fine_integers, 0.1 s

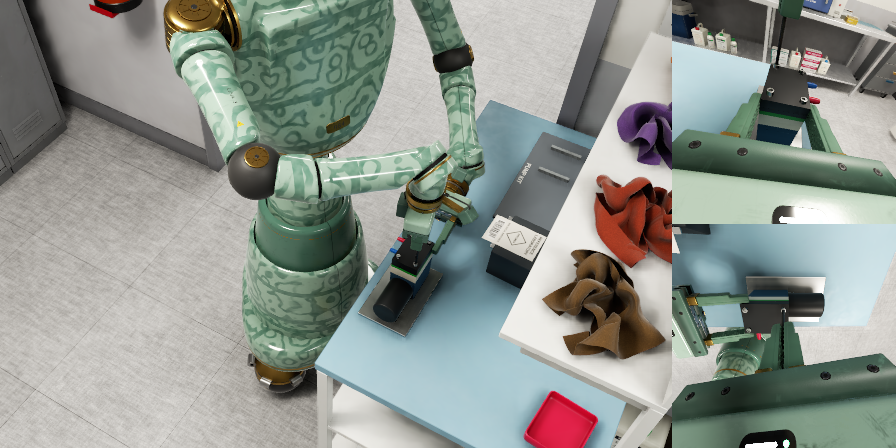R 470 -39 189, -1 0 -100, 62 -78 -1, 3. L 425 18 102, 42 -87 -26, -90 -43 0, 56. Base. Camera 1093 -662 1296, -52 36 -77, 56 83 1
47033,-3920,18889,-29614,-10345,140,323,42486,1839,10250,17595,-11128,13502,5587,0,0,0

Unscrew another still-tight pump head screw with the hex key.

47225,-4027,18945,-26560,-16762,-31,0,42526,1879,10292,17629,-11059,13562,4570,4,10,-1
